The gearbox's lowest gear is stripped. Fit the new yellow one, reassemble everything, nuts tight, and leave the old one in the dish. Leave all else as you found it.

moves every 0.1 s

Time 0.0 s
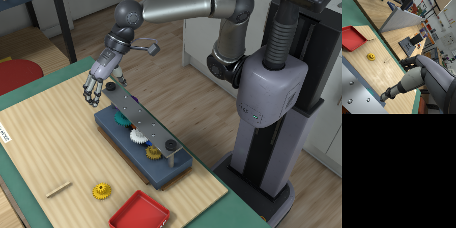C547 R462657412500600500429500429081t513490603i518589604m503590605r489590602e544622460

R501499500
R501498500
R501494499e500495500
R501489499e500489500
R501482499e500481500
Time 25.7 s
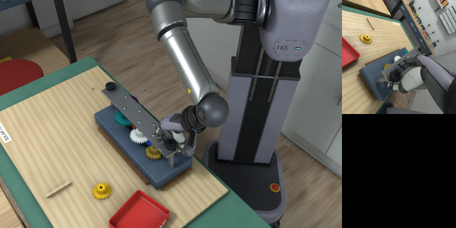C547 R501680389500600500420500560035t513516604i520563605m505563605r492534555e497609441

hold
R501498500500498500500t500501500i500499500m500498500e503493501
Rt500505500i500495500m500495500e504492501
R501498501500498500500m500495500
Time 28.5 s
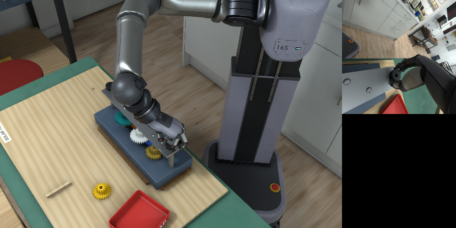C547 R501679389500600500599500486023t513522604i520558605m505558606r492535547e482621464

R502499499500431500500
R502499499500430500500
R502499500501431500500
R502499500501439501500
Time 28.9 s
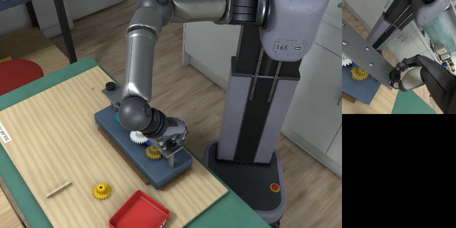C547 R501679389501600499577500563023t513522604i520557605m505558606r492535547e491617444

R502499500501461501500
R502499500501482501500
hold
hold
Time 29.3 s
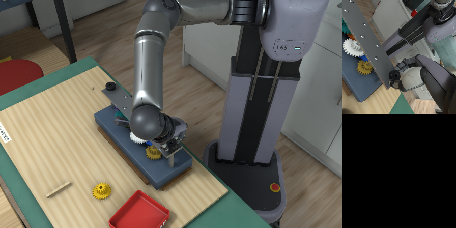C547 R501679389501600500560500580023t514522604i520557605m506558606r492535547e495616439

hold
R501499501500501501500t499507498i499496499m500495498r500501500
R501499501500503500500t500501500i500499500m500499500r500501500
R501499500500508500500t500499500i500501500m500501500r500499500
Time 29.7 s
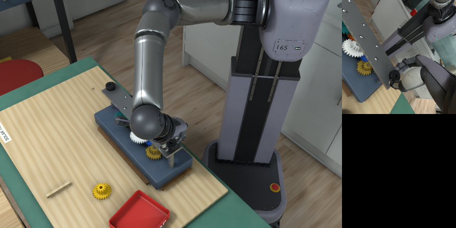C547 R501679389500600500562500579025t514520605i520558606m506558606r492536547e495616439

R501499500500515500500t500498500i500503500m500503500r500499500
R501500500500533501500t500497500i500504500m500504500
R501500501500551501500t500496500i500505500m500505500r500500501
R500499502500563500500i500503500r500499504
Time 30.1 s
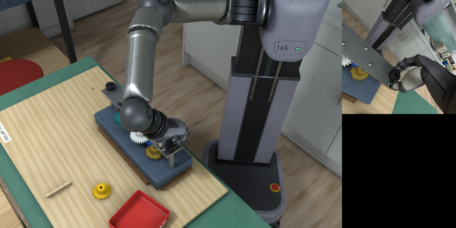C547 R501679389499600500589501545033t514517605i520563606m506563606r492535548e492616444

R500498502500567499500t499498500m500501499r500499505e472511555
R501498502500568499500r500499505
R501499501500568500500r500500504
R502499501500567500500r500500503
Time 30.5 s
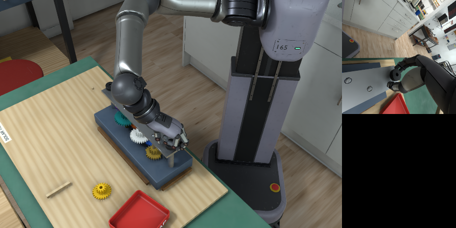C547 R500679390498600501594502465035t513516605i520563606m506563605r492534554e483621464

R503500500499566499500r500500502
R504499499499565499500e494559546
R504499498498565499500e499551535
R501498498499566500500e502533524
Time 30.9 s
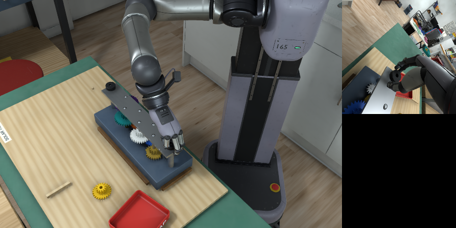C547 R502679389500600501542501409035t513516605i520563606m506563605r492534555e480638481

R500499500499567500500
R500497499499567501500
R500498499499568501500
R500498498499569501500
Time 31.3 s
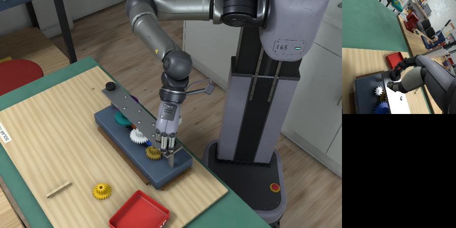C547 R501679390500600502463502407035t513516605i520563606m506563605r492534555e480638482

R501499498498569501500
R501499498498569501500e515436441
R501499499499569501500
R500498499499569501500
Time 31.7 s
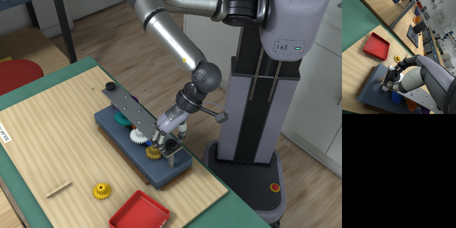C547 R501679389501600501406501466035t513516605i520563606m506563605r492534555e484618463

R501498499499569501500
R502499500499568501500e527488451
R502499500500567500500e528489457
R502499500500551500500
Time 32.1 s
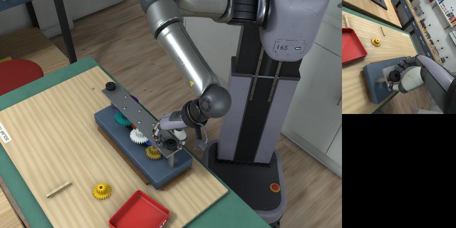C547 R501679389500600500411500545035t513516605i520563606m506563605r492534555e493610445

R502498500500529500500e515491484
hold
hold
hold
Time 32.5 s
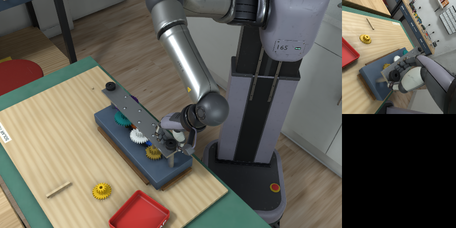C547 R501679389500600500420500559035t513516605i520563606m506563605r492534555e497608441

R501500500500499500500t500502500i500498500m500499500
R501500500500498500500t500505500i500494500m500495500e502496500
Rt500505500
Rt500505500i500494500m500495500
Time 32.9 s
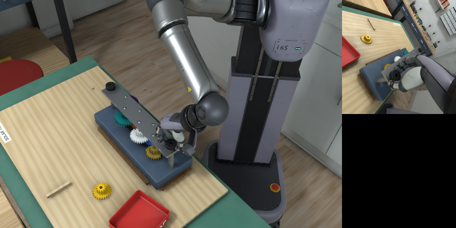C547 R501679389500600500419500558027t513520605i520558606m506559605r492534555e498607441

Rt500504500i500494500m500495500
R501499500500498500500t500501500i500498500m500499500
R501499500500494501500t500506499i499497499m500498499e501495502
R501499500500486501500t501511497i499495498m499496498r500500498
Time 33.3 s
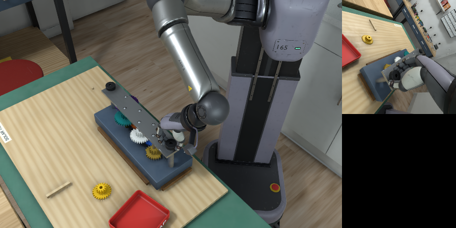C547 R501679389500600500416500555025t513520605i520557606m506558605r492534555e498607441

R501499500500467500500t501514496i499493498m499495498
R501499501500449500500r500500497
R501499501500437500500t500513497i499492498m500494498e475503542
R500499502500433500500r500500498
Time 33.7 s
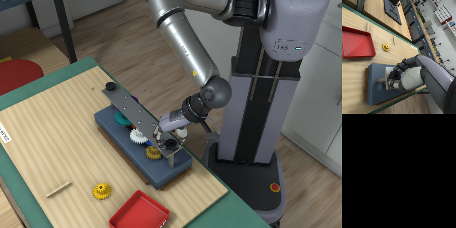C547 R501679389500600500400500497023t513521604i520556605m505557605r492534552e494605449

R500499501500432500500r500500498e464532560
R500499502500432500500
R500499502500434500500m500496499r500500498
R502499501499435500500
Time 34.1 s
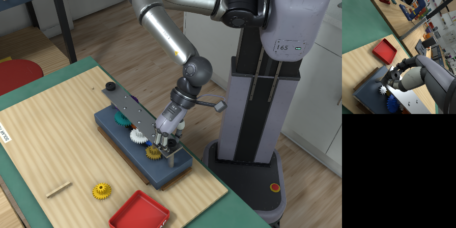C547 R501679389501600501434501425023t515520605i520557605m505556605r492534550e482618471

R503500500499435500500t498515496r500501498e491588546
R502500500499433500500e500563532
R499500501499433501500
R499499501499433501500t500513497m500494498r500501499
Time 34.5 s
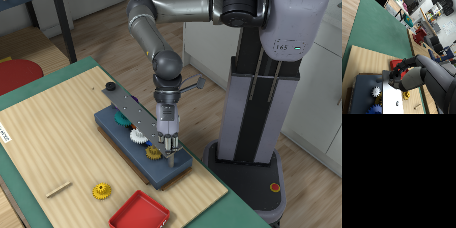C547 R502679389500600501498501400023t512522604i520557605m505558605r492535548e480642483

R499500500499435500500
R499500500500435499500
R499500500500434499500
R499499500501433499500
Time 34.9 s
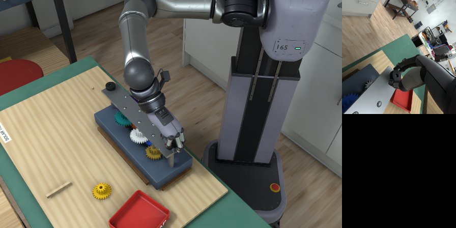C547 R501679390499600501577501436023t512522604i520557606m505558605r492536547e480633478

R499499499500432499500
R500499498500432499500
R501499498500431499500
R502499499500431499500
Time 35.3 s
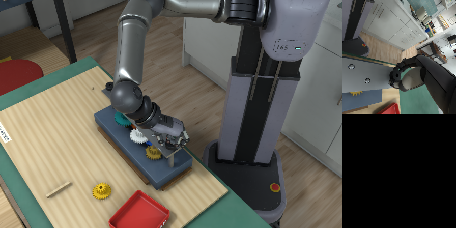C547 R501679389499600499599501513023t512522604i520558606m505558605r492536547e485619457

R502499499501431500500
R502499499501431500500
R502499499501446500500
R502499500501468500500
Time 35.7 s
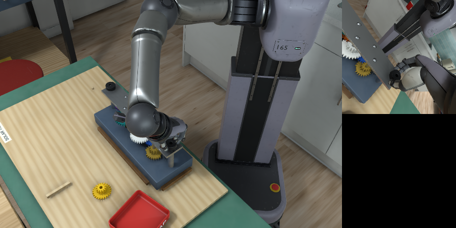C547 R501679389501600499564500577023t513522605i520557606m505558605r492536547e494617440

R502499500
hold
hold
Rt500512496r500501499
R502499500500501501500t500506498i499496499m500497499
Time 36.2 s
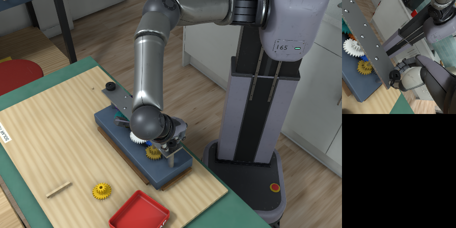C547 R501679389501600500560500580023t513521605i520557606m505558605r492536547e495616439

R502499500500503501500t500500501i500501500m500501500r500499500e497504502
R501499500500508500500t500499500i500502500m500502500r500499501e496503504
R501499500500516500500t500498500i500503500m500503500
R501499501500533500500t500497500i500504500m500504500
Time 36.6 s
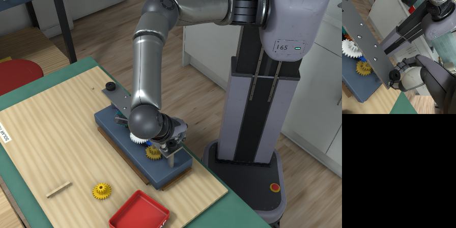C547 R501679389500600500566500575028t513519605i520560606m505560605r492535548e494617440

R501499501500551500500t500495500i500504500m500505500r500499502
R500499502500563500500m500502500r500499504
R500499502500567500500t500498500r500499505e473510554
R501499502500568500500r500499505
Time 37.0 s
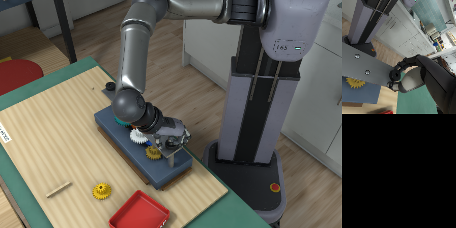C547 R501679389499600500599501516036t513515605i520563606m505563605r492534551e487618453

R501499501500568500500
R502499501500567499500r500500502
R503499500499566499500
R504499499499565499500r500500501
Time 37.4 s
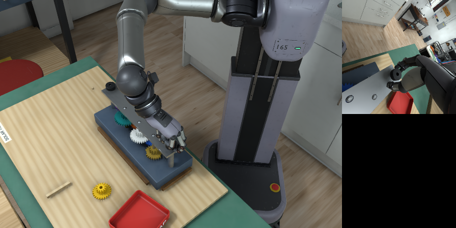C547 R500679390499600501579502439036t513515605i520564606m505563605r492534555e480628475

R503498498498566499500e500552534
R502498498498566500500
R500498499499566500500
R500498500499567500500
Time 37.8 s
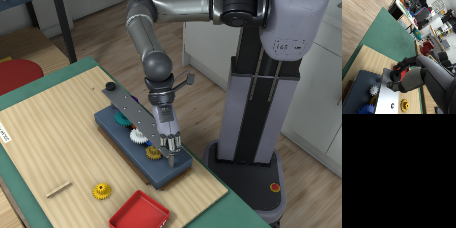C547 R501679390500600501513501401036t513515605i520564606m505563605r492534555e480642484

R500498499499568500500
R500499499499569501500
R501499498499569501500
R501499498499569501500
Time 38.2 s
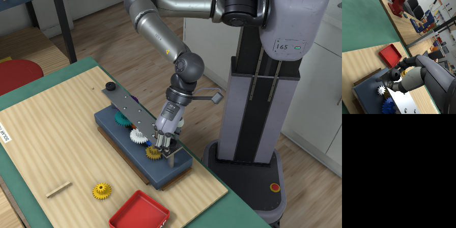C547 R501679390501600501436502423036t513515605i520564606m505563605r492534555e480628474

R501499499499569501500
R501498499499569501500
R501498499499569501500
R502499499499568501500e528487451
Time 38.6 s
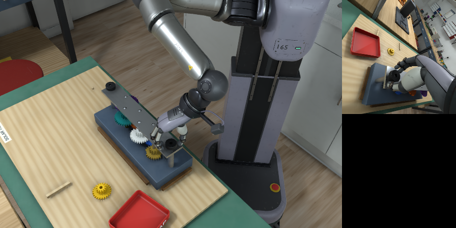C547 R501679389501600500400501497036t513515605i520564606m505563605r492534555e489611453

R503499500500567501500e529489457
R503499500500551500500e524490469
R502498500500529500500
R501498501500511500500
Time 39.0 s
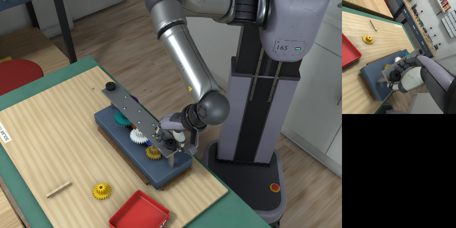C547 R501679389500600500418500558036t513515605i520564606m505563605r492534555e497608441

hold
hold
R501500500500498500500t500503500i499497500m500499500
R501500500500497500500t500506499i499494499m500495500e502496500
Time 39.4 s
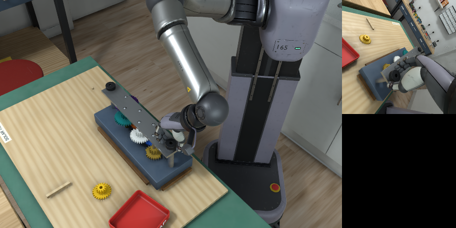C547 R501679389500600500419500559035t513516605i520563606m505563605r492534555e498608441

hold
Rt499505500i500495500m500495500
Rt500499500i500496500m500495500
R501499501500499500500t499500500i500501500m500499500
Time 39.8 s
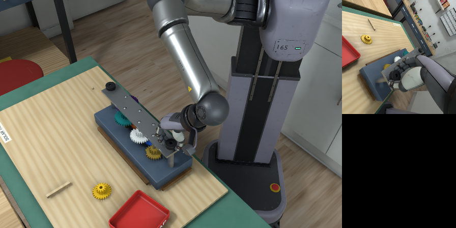C547 R501679389500600500418500558026t513519605i520558605m505558605r492534555e498607441

R502499501500494500500t500506499i500499499m500498499r500500499e502495502
R502499500500486500500t501512497i500497499m500497498r500500498
R501499500500467500500t501513497i499495499m500495498r500500497
R500499501499450500500t500507498i499496499m500497499
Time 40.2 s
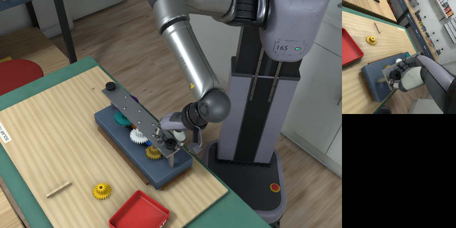C547 R501679389500600501413500549024t513521604i520558605m505558605r492534554e498605443

R500499501499437500500t500507499i499495500m500495499r500500498e475502541
R500499501500433500500t500509498i500495499r500500498e468515551
R501499501500432501500t500512497r500500498e464531558
R501499501500433501500t499514497i500495499r500500498
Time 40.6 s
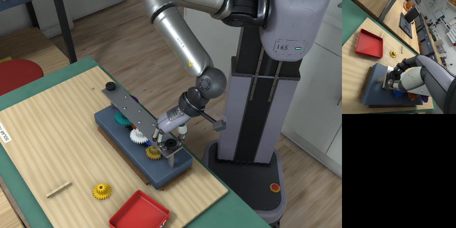C547 R501679389501600501403501477024t514520604i520557605m505556605r492534551e488608459

R501499501500436500500r500500498
R502499500500439500500r500501498
R502500500499439500500m500496498r500501498e490592545
R501500500499437500500e499574533
